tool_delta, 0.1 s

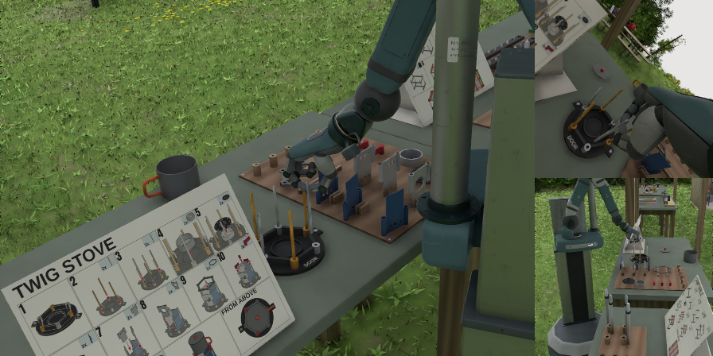R 16 605 1017, -9 100 3, -87 -10 48, 0, tips 18 36 106, 19 53 108, 7 44 66. Base. Camera 737, -5 49 87, 100 10 0

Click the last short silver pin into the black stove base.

R502495503499500498500t501503499i501497499m500500501 B500500500
